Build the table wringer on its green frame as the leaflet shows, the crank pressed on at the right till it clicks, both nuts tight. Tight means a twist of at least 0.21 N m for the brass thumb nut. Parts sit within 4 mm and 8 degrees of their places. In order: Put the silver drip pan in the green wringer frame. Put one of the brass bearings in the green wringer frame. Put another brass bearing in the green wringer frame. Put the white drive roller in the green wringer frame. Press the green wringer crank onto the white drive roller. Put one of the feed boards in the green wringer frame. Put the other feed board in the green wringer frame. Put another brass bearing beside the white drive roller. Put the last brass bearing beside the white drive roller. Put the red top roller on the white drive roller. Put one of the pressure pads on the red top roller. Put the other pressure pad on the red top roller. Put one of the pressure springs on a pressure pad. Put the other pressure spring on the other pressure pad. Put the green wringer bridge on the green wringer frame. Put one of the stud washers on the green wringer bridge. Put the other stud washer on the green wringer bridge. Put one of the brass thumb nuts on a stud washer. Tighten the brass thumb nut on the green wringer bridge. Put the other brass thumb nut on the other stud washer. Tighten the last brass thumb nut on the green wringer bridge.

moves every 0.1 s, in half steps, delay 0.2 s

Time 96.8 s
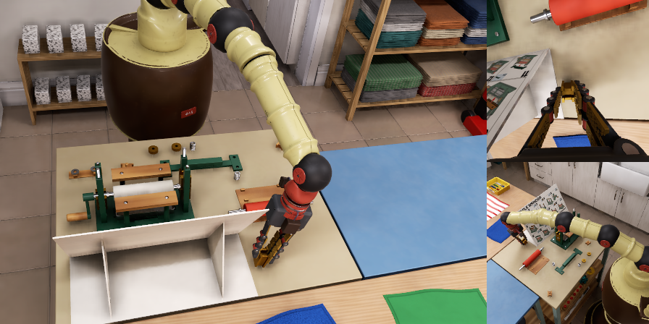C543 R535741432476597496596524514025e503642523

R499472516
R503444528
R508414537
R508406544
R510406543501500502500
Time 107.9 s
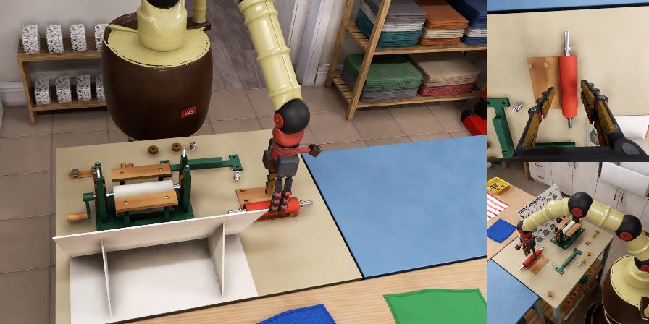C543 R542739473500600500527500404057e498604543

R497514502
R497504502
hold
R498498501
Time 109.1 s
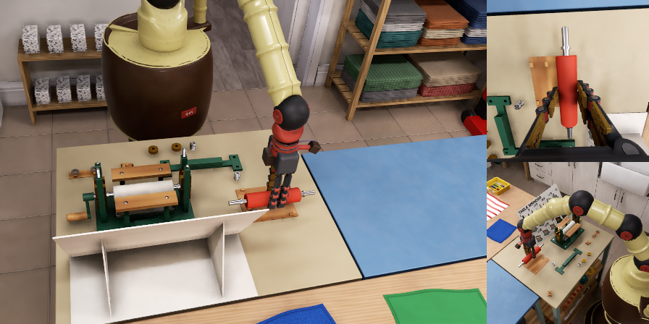C543 R540728473500600499527499404039e494596547

R427410493
R417418490
R407428490
R400434490
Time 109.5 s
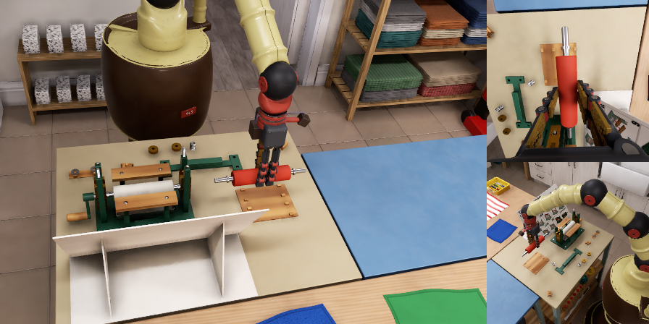C543 R527710472501600499527499404039e484585552

R396444491
R396448491
R393454491
R390460491
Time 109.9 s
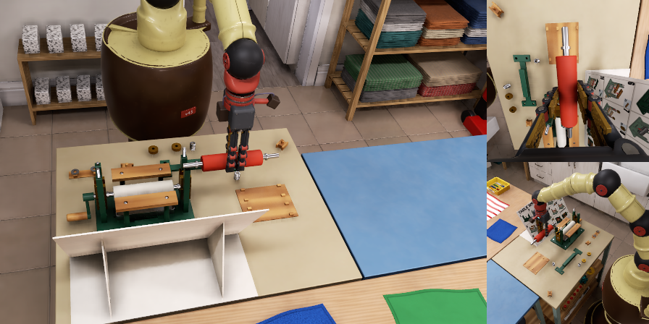C543 R506698470501600500527499404039e473577556

R390466491
R388472492
R387480493
R388488492
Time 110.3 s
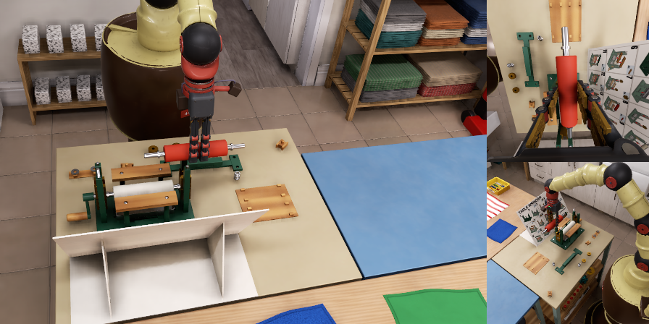C543 R483692468501600500527500404039e462573559

R394502492
R405520494
R438542497
R473560501
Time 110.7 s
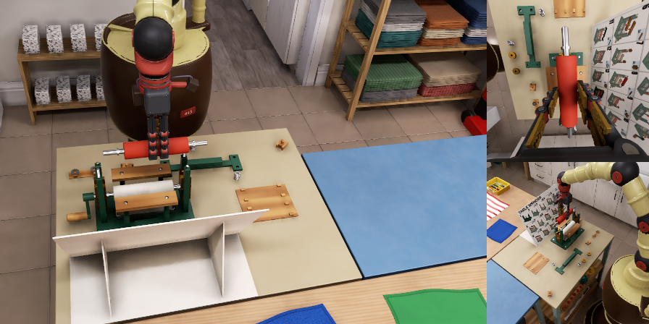C543 R460693466501600500527500404039e453573558

R497562502
R502554503
R501538504
R499528506499502498500
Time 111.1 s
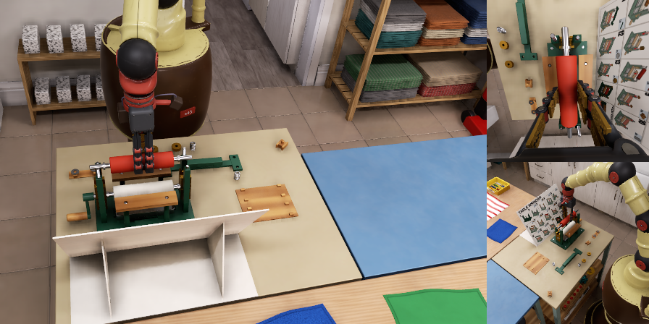C543 R457707466500600500527500404039e453578553

R500520503
R500514503500500500500
R501504502
hold
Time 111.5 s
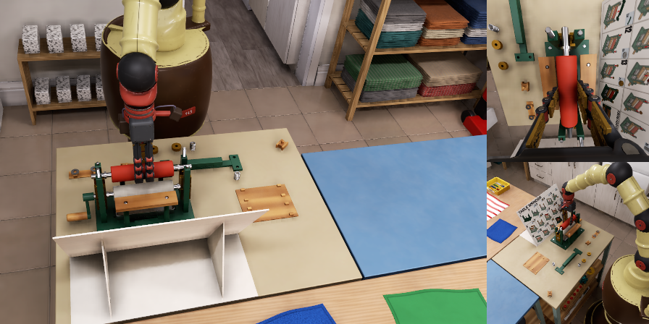C543 R457712466501600500527500404039e452580550

hold
hold
hold
R500496503
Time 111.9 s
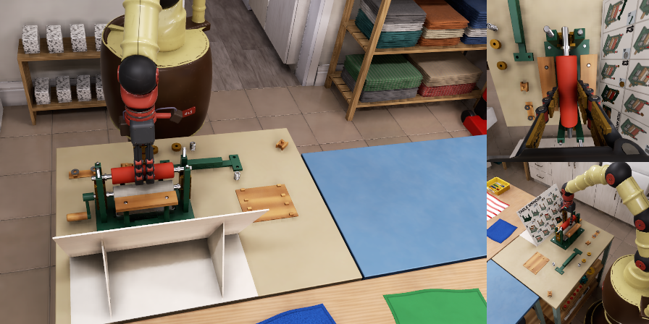C543 R457713466500600500527500404039e453580550

R500498503
R500502503
R501504502
R501506504
R501504504
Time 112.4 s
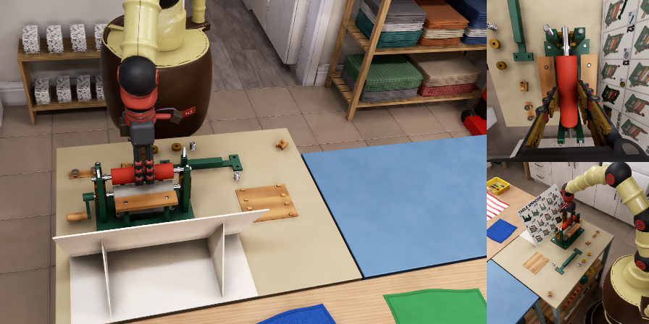C543 R457714466500600500527500404039e453581549

R501504504
R500504503
R500506503
R500506503
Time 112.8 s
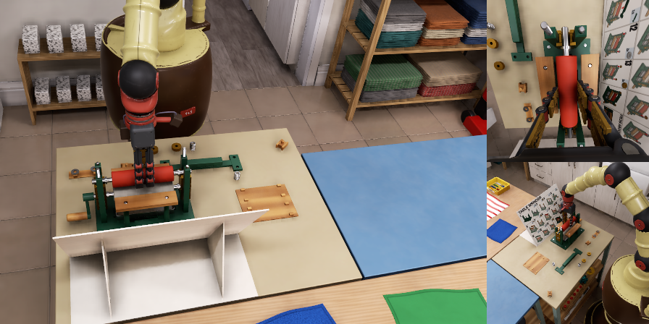C543 R457716466500600500527500404039e453582548

hold
R501496504
hold
hold
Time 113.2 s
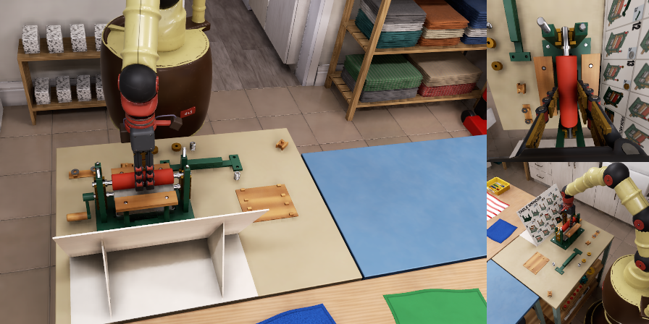C543 R457718466500600500527500404039e453583548

hold
R501496504500500500514
R501496504500500500510
hold
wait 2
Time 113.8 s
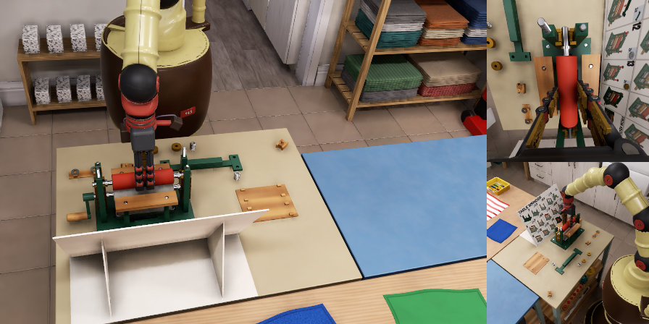C543 R457718466500600500527500404041e453583548

hold
hold
hold
R500468503
R498440504500500500493
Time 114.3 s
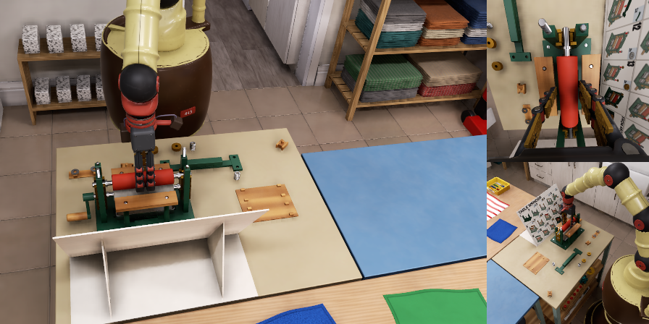C543 R457718466500600500527500404049e453583548

R496426511499502498500
R491436524
R477466550500504500500
R466500574501506502500
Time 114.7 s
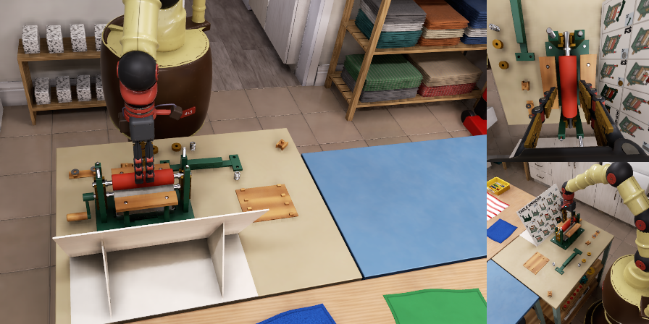C543 R456708467501600500526499404049e452577555

R456532588501508502500
R456546588500508500500
R459560589500508500500
R463566583501508502500
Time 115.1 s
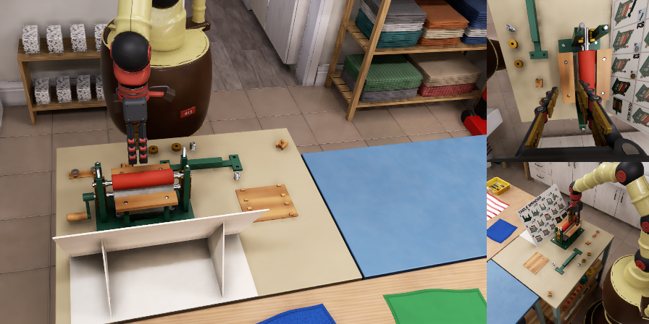C543 R449709482500600500522500402042e448572563

R465572577501508502500
R469576569500508500500
R475570554500506500500
R483560538501504502500
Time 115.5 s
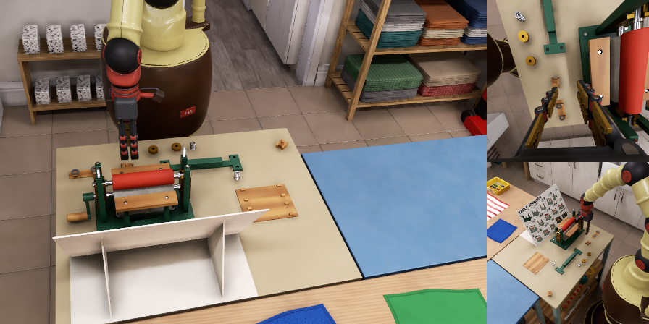C543 R442724498501600500516500401042e445574564

R491542522
R497526510
hold
R500500503
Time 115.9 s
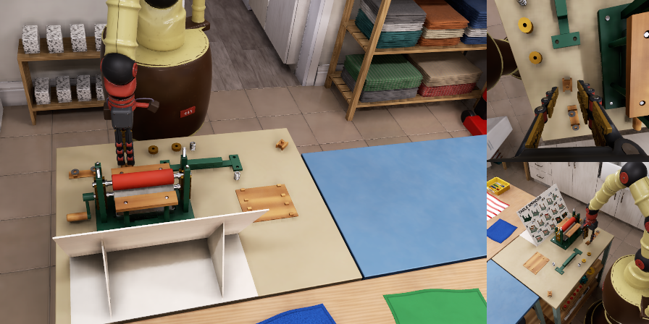C543 R438736504500600500514500401042e444579559

hold
hold
R500514503
R500530503
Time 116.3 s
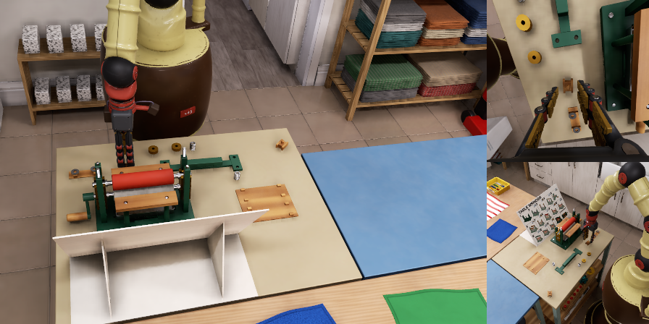C543 R438737505500600500514500401042e444579559

R501534504
R500526503499500498474
R500518503
R500512503
